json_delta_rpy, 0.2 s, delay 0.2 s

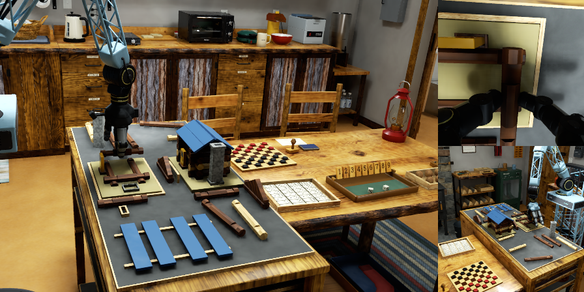R 500 69 944, 0 6 -100, 1 100 6, 17, tips 0 -22 175, 30 108 171, 0 18 177, -30 95 176. Camera 226 -1469 1564, 37 86 -36, 93 -37 7

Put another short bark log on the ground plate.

{"arm": {"position": {"x": -0.4, "y": -0.1, "z": -1.3}, "grip": 0.02}}
